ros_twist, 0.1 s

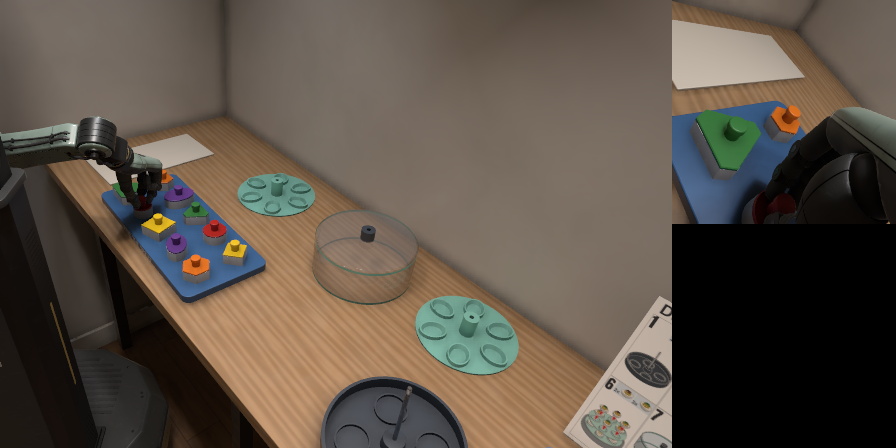R 154 -272 69, 0 0 -100, 90 -43 0, 11, tips 19 42 148, 31 71 150, 8 73 150, -14 51 67. Base. Camera -962 -575 812, 80 -15 -58, -11 -99 10

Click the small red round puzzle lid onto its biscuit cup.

twist: {linear: {x: 0.000, y: 0.000, z: 0.000}, angular: {x: 0.00, y: 0.00, z: 0.00}}
gripper: {position: 0.010}
thumb: {thumb_x: -0.001, thumb_y: -0.050, thumb_z: 0.010}
index: {index_x: 0.000, index_y: 0.031, index_z: 0.010}
middle: {middle_x: 0.000, middle_y: 0.031, middle_z: 0.011}
ring: {ring_x: 0.000, ring_y: 0.000, ring_z: 0.000}
cmd_vel: {linear: {x: 0.000, y: 0.000}, angular: {z: 0.00}}
